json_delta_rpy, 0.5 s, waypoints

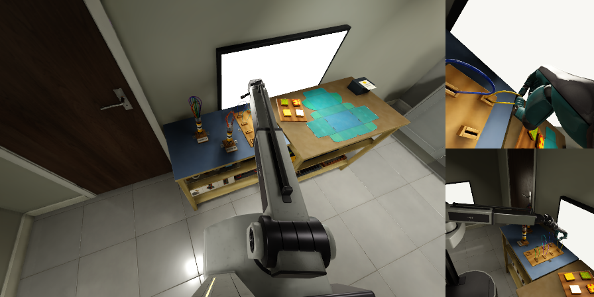R 903 -112 127, 5 -34 -94, 99 12 0, 0, tips 17 38 103, 20 53 102, 7 35 84, -9 31 76, -18 32 68. Base. Camera 25 165 892, 55 -4 -84, -8 -100 0

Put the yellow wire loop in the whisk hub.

{"arm": {"position": {"x": -0.4, "y": -1.2, "z": 23.9}, "rotation": {"roll": 0.4, "pitch": 0.3, "yaw": 0.4}, "thumb": {"thumb_x": 0.1, "thumb_y": 1.0, "thumb_z": -0.9}, "index": {"index_x": 0.0, "index_y": -2.6, "index_z": -1.3}, "middle": {"middle_x": 0.0, "middle_y": -1.7, "middle_z": -5.1}, "ring": {"ring_x": 0.2, "ring_y": -0.9, "ring_z": -5.9}, "little": {"little_x": 1.6, "little_y": -0.8, "little_z": -4.2}}, "base": {"forward": 0.0, "left": -0.1, "turn_left": 0.0}}
